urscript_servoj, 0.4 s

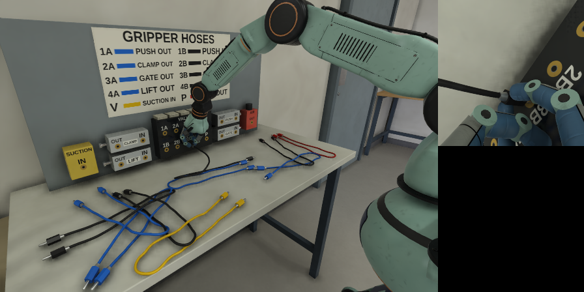R joints -11 53 69 -12 28 20, 702 117 63, 41 0 -91, 91 0 41, 19, tips 0 28 103, 11 1 143, -12 0 143. Torso joints 281. Base. Camera -55 592 413, 72 -59 -37, -64 -77 -1
servoj([-0.1849, 0.9198, 1.2057, -0.2074, 0.4845, 0.3424])
rq_move(222)
set_thumb([0.000, 0.028, 0.103])
set_index([0.011, 0.001, 0.143])
set_middle([-0.012, 0.000, 0.143])
set_torso([0.281])
set_base([0.000, 0.000, 0.0000])

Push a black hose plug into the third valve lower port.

servoj([-0.1824, 0.9481, 1.1430, -0.1957, 0.5126, 0.3243])
rq_move(248)
set_index([-0.010, -0.001, 0.130])
set_middle([0.008, -0.001, 0.131])
